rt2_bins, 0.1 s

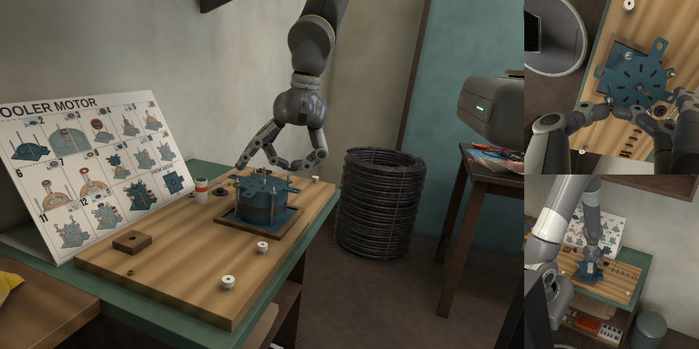R 464 -74 139, 9 2 -100, 97 21 9, 3, tips 0 -15 158, 30 105 171, 0 11 160, -30 105 171. Camera 305 635 379, 28 -90 -34, -95 -32 6

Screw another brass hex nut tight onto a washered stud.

0 128 128 125 128 128 128 255 128 128 128 128 128 128 128 128 128 128 128 128
